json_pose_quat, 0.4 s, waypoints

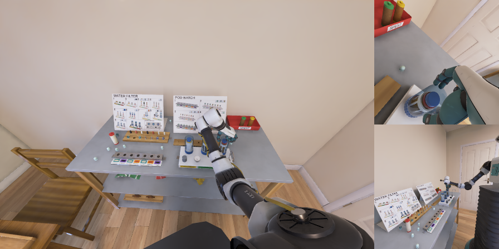R 469 -449 155, 0 0 -100, -35 -94 0, 61, tips 15 9 124, 23 85 126, 6 85 126, -10 40 66, -21 39 59. Base. Head -22 40. Camera 70 -37 723, 71 -29 -64, -38 -93 0
{"arm": {"position": [0.469, -0.449, 0.155], "rotation": [0.000, 0.984, -0.178, 0.000], "gripper": 0.061, "thumb": [0.015, 0.009, 0.124], "index": [0.023, 0.085, 0.126], "middle": [0.006, 0.085, 0.126], "ring": [-0.010, 0.040, 0.066], "little": [-0.021, 0.039, 0.059]}, "base": [0.000, 0.000, 0.000], "head": [-0.386, 0.698]}

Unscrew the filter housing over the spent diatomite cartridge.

{"arm": {"position": [0.470, -0.448, 0.155], "rotation": [0.000, 0.986, -0.164, -0.001], "gripper": 0.049, "thumb": [0.015, 0.013, 0.124], "index": [0.023, 0.078, 0.126], "middle": [0.006, 0.077, 0.126]}, "head": [-0.387, 0.698]}
